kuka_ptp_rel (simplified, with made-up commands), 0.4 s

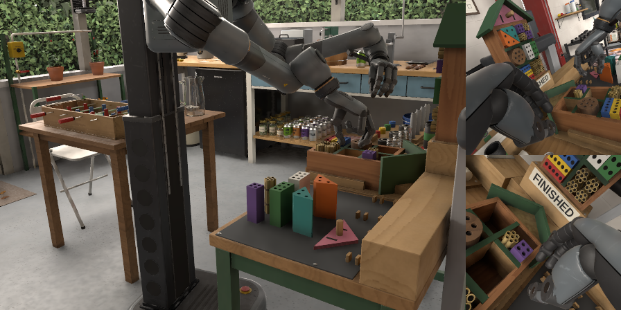R joints 52 58 -86 113 18 -58 91, 548 -111 136, 2 3 -100, 100 5 2, 31, tips 16 23 124, 26 71 125, 6 71 125, -13 40 66. L joints 18 33 0 89 93 -78 -44, 570 203 211, -7 -53 -85, -52 74 -42, 10, tips 17 -34 123, 25 -60 124, 6 -60 125, -14 -60 121. Torso joints 786. Base. Camera 702 -1224 441, -38 88 -29, 92 39 -3

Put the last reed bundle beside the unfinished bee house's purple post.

R: PTP_REL {A1 -1.95, A2 13.76, A3 -2.93, A4 6.05, A5 -2.42, A6 18.28, A7 -12.19}
R: GRIP(31.1)
L: PTP_REL {A1 -0.07, A2 0.01, A3 -0.06, A4 0.38, A5 -0.11, A6 0.08, A7 0.29}
L: GRIP(9.5)
